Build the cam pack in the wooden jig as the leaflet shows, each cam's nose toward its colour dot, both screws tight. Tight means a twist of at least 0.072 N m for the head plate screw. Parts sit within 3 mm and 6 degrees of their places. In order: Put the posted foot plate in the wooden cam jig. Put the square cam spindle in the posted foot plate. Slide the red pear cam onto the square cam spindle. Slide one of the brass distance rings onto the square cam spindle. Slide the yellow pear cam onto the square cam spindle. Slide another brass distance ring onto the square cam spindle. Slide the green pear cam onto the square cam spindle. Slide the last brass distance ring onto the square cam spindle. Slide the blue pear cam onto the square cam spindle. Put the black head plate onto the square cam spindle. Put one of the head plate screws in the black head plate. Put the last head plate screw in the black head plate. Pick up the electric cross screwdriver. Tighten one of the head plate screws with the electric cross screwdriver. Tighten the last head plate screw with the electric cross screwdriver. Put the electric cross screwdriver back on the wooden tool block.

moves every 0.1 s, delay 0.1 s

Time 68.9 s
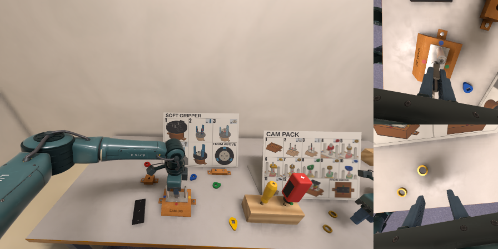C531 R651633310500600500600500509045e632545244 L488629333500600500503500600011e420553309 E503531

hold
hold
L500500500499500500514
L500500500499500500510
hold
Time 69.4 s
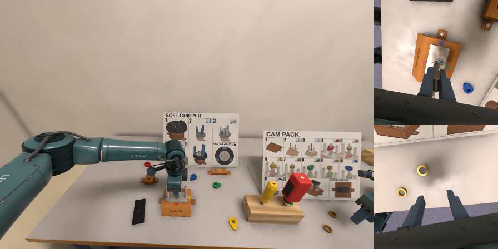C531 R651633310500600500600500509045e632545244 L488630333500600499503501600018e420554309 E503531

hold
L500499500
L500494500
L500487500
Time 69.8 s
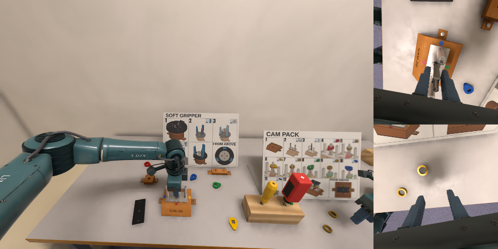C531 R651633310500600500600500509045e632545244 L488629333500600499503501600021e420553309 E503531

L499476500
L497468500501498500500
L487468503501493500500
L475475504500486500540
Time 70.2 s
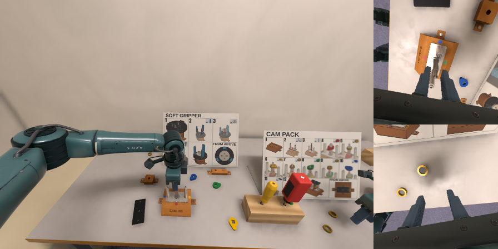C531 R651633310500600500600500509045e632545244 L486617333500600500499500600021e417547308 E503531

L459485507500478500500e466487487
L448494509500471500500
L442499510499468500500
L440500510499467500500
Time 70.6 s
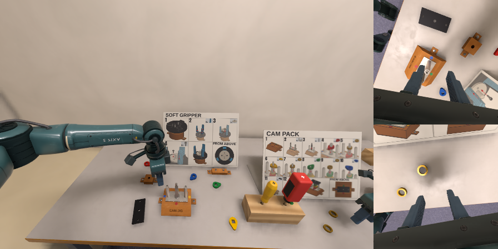C531 R651632310500600500600500509045e633545244 L466613337500600500462500592054e402544301 E503531

L441502510500466500500
L445505509500466500500
L455516508500467500500
L467528506500467500500
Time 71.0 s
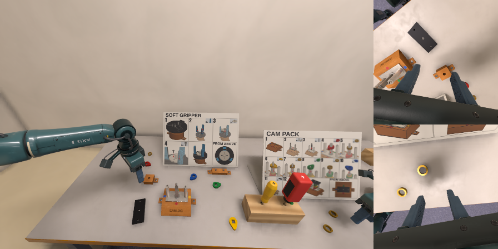C531 R651632310500600500600500509045e633545244 L444616340500600500423501564061e389545292 E503531

L482541504500468500500e498514497
L494546502500471500500e504515502
L500539500501478500500
L500526500501486500500
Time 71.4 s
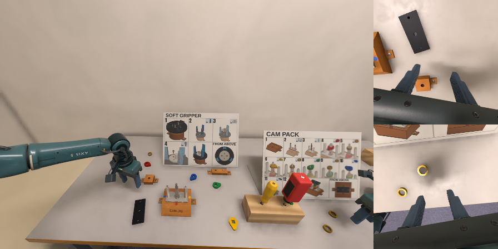C531 R651632310500600500600500509045e632545244 L439633341500600500404500528061e389552292 E503531

L500511500501493500500
L500504500
hold
L500500500
B501501499
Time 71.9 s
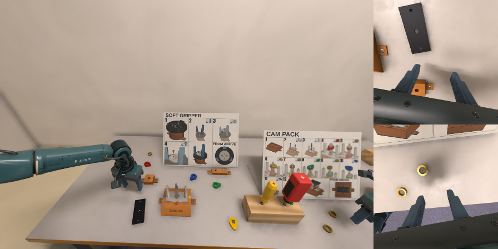C531 R651632310500600500600500509045e632545244 L439636341500600500402500521061e390553292 E503531

B508504495
B520510488
B534517480
L500502503499500500500 B545523473
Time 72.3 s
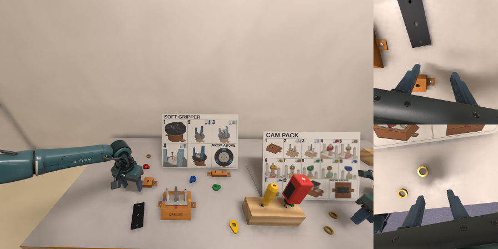C531 R651632310500600500600500509045e633545243 L439636341500600501402500522061e390553289 E503531

B551526469
L500500500 B552527468
B548525471
B539520476
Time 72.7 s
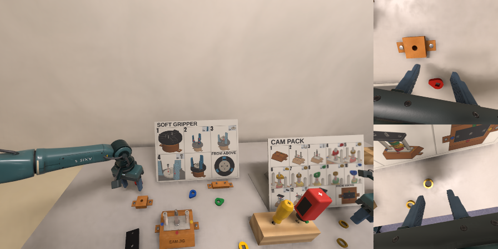C531 R651632309500600500600500509045e633545244 L439636341500600500402500522061e390553292 E503531

B526513484
B512506492
hold
hold
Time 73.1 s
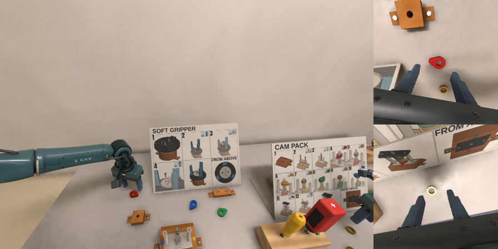C531 R651632309500600500600500509045e632545244 L439636341500600500402500522061e390553292 E503531

hold
hold
hold
hold
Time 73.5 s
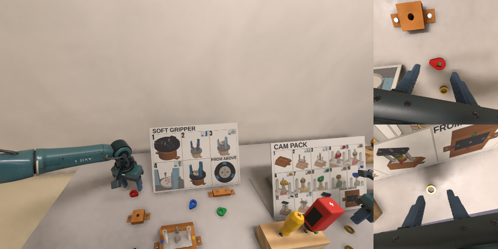C531 R651632309500600500600500509045e632545244 L439636341500600500402500522061e390553292 E503531

L501497500
L502494500
L502493501
L502494500
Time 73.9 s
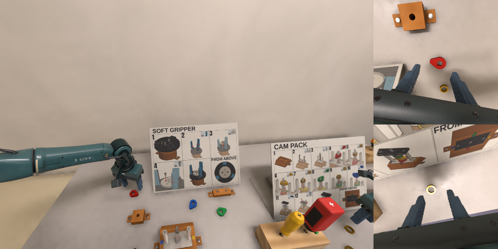C531 R651632310500600500600500509045e632545244 L440634341500600500402500522061e390552292 E503531

L501496500
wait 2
L500500500
L500501500500501500500
L498506499
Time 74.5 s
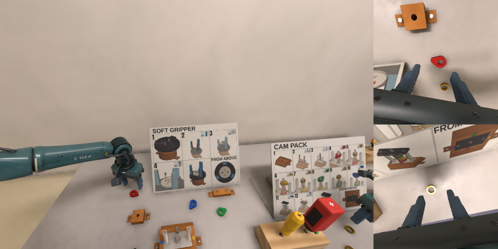C531 R651632310500600500600500509045e632545244 L440633341500600500402500522061e390552292 E503531

L495513499
L495521499500501500500
L497526499
L499525499
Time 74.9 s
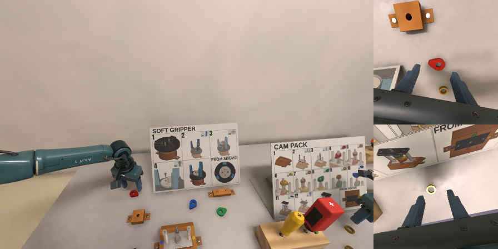C531 R651632310500600500600500509045e633545244 L439639341500600500403500523061e391555292 E503531

L499520500
L500513500
L500508500
L500504500
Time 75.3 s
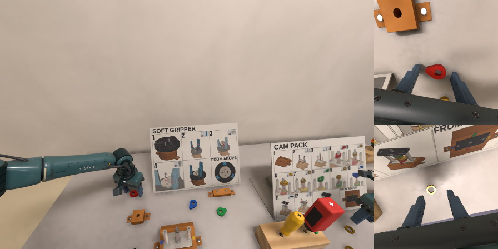C531 R651632310500600500600500509045e632545244 L438647341500600500403500523061e392558292 E503531

hold
hold
L500499500500500500472
hold
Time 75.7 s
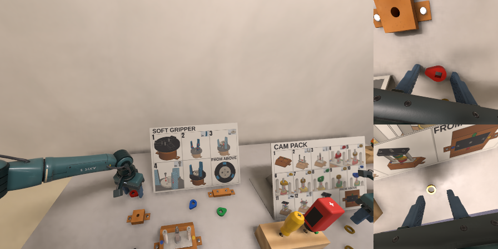C531 R651632310500600500600500509045e632545244 L438647341500600500403500523061e392559292 E503531

hold
hold
hold
hold
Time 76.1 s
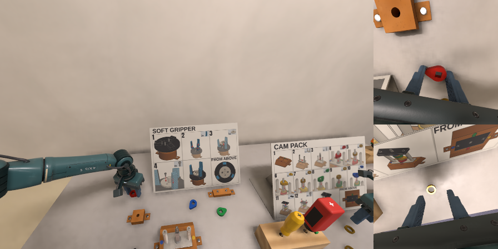C531 R651632310500600500600500509045e632545244 L438647341500600500403500523040e392558292 E503531

L500500500500500500492
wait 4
E495508
E482530
E466555
E457569
E463560
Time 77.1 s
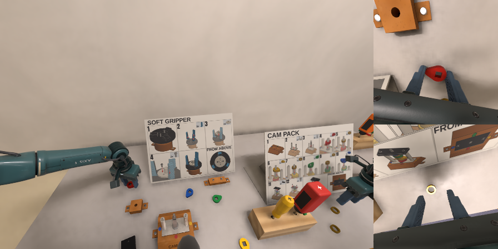C538 R644629323500600500598500517045e631542256 L429644337500600500401500516040e387556285 E498538

hold
hold
hold
hold
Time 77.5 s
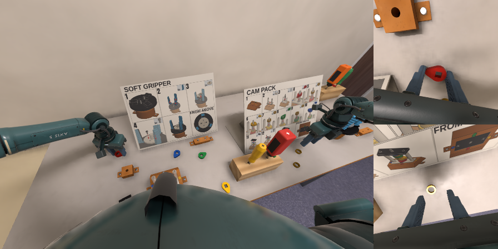C548 R634626339500600500596500527045e627538271 L419641331500600500400500505040e382552275 E492548

hold
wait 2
L500495500
L500488500
L501476499500503500500
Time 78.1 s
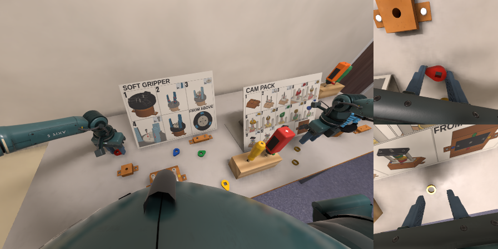C548 R634626339500600500596500528045e627538271 L419639331500600500400500505040e381551275 E492548

L503464498500507500500
L505452497500512500500
L508444495499517500500e492473494
L511441493499521501500
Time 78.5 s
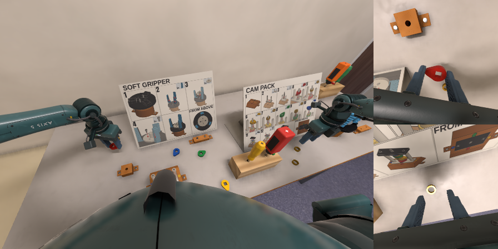C548 R634626339500600500596500528045e627538272 L421620330500600500402500521040e378543272 E492548

L514443491499522501500
L523455486499523500500
L534470480500523500500
L545486474500523500500
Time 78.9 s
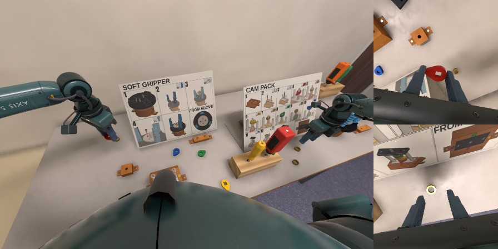C548 R634626339500600500596500528045e627538271 L432600323500600501416499555040e377535272 E492548

L552495470499523500500
L556499468499522500500e518497523
L556500467500522500500e524497527
L556501467500523500500e527498529
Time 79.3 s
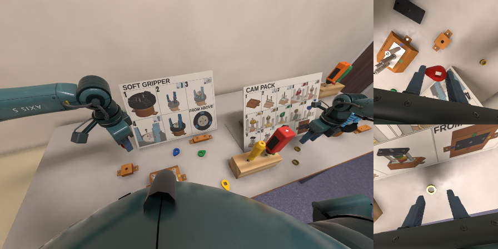C548 R634626339500600500596500528045e627538271 L452600311499600500435499576040e385534281 E492548

L556502468499523499500
L552506470499521499500
L546510473500519499500
L534512480500515500500
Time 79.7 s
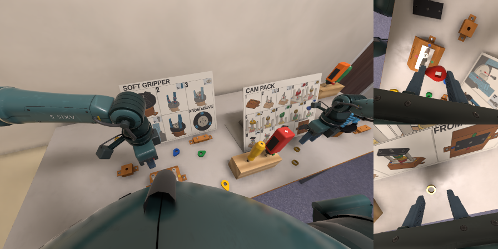C548 R634626339500600500596500528045e627538272 L473602299500600500461500592040e399536293 E492548

L522511487500510500500
L510507494500505499500
hold
hold
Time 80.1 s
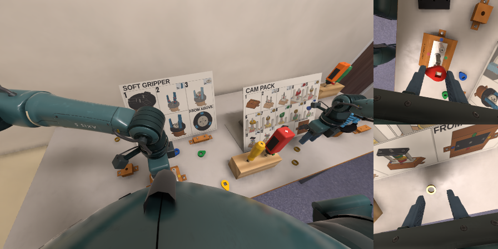C548 R634626339500600500596500528045e627538272 L479605295500600500470500596040e405538296 E492548

hold
L500504501
L499508501
L499513500499500500500
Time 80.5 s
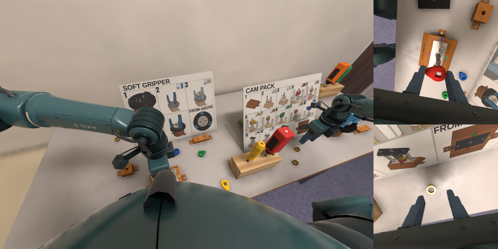C548 R634626339500600500596500528045e627538272 L479607295500600500470500595040e405539296 E492548

L499516500
L500517500
L500517500
L500517500
